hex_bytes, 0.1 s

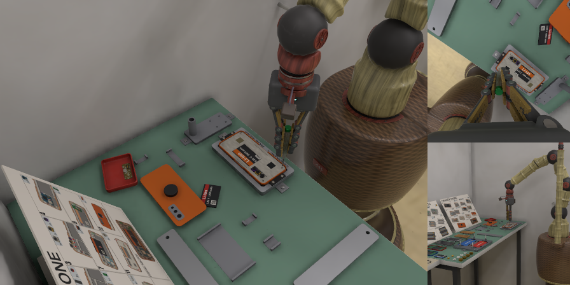R 134 619 581, 0 100 0, -97 0 23, 10. Base. Camera 1567, -3 72 69, 100 4 0

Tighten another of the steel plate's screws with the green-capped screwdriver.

8008008008047FB536FFF800800800
